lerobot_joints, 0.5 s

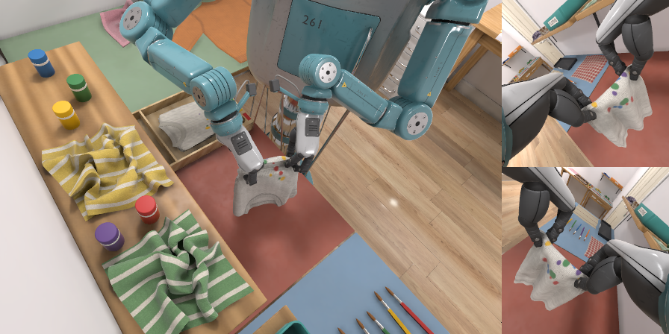R joints 41 39 -52 112 54 -65 15, 427 -96 244, -10 10 -99, 72 69 0, 3, tips 15 32 125, 21 49 125, 4 51 125. L joints 34 5 -67 116 -6 -115 87, 370 -7 244, 5 -13 -99, -93 -37 0, 3, tips 16 -34 125, 22 -51 126, 4 -53 124. Torso joints 432. Base. Camera 794 -81 866, -52 -2 -85, -22 97 11
{"right_j1.pos": 41.3, "right_j2.pos": 39.1, "right_j3.pos": -51.9, "right_j4.pos": 112.2, "right_j5.pos": 53.8, "right_j6.pos": -65.1, "right_j7.pos": 14.5, "right_grip.pos": 3, "right_thumb_x.pos": 14.8, "right_thumb_y.pos": 32.0, "right_thumb_z.pos": 125.0, "right_index_x.pos": 21.3, "right_index_y.pos": 49.0, "right_index_z.pos": 125.2, "right_middle_x.pos": 3.6, "right_middle_y.pos": 50.8, "right_middle_z.pos": 124.9, "left_j1.pos": 34.3, "left_j2.pos": 5.4, "left_j3.pos": -66.6, "left_j4.pos": 115.7, "left_j5.pos": -6.4, "left_j6.pos": -114.8, "left_j7.pos": 86.5, "left_grip.pos": 4, "left_thumb_x.pos": 15.5, "left_thumb_y.pos": -33.7, "left_thumb_z.pos": 124.5, "left_index_x.pos": 21.8, "left_index_y.pos": -50.7, "left_index_z.pos": 125.8, "left_middle_x.pos": 3.9, "left_middle_y.pos": -53.4, "left_middle_z.pos": 123.9, "t1.pos": 431.6, "forward.pos": 0.0, "left.pos": 0.0, "turn_left.pos": 0.0}

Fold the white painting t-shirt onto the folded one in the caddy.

{"right_j1.pos": 41.1, "right_j2.pos": 39.4, "right_j3.pos": -51.8, "right_j4.pos": 112.5, "right_j5.pos": 53.9, "right_j6.pos": -65.0, "right_j7.pos": 14.6, "right_grip.pos": 0, "right_thumb_x.pos": 18.4, "right_thumb_y.pos": 64.5, "right_thumb_z.pos": 111.8, "right_index_x.pos": 18.4, "right_index_y.pos": 29.0, "right_index_z.pos": 115.6, "right_middle_x.pos": 4.6, "right_middle_y.pos": 42.0, "right_middle_z.pos": 120.4, "left_j1.pos": 34.3, "left_j2.pos": 5.3, "left_j3.pos": -66.8, "left_j4.pos": 115.8, "left_j5.pos": -6.5, "left_j6.pos": -115.1, "left_j7.pos": 86.5, "left_grip.pos": 0, "left_thumb_x.pos": 18.0, "left_thumb_y.pos": -63.4, "left_thumb_z.pos": 112.1, "left_index_x.pos": 18.4, "left_index_y.pos": -28.6, "left_index_z.pos": 114.4, "left_middle_x.pos": 4.8, "left_middle_y.pos": -47.7, "left_middle_z.pos": 120.8, "t1.pos": 431.6, "forward.pos": -6.7, "left.pos": -3.4, "turn_left.pos": -2.4}
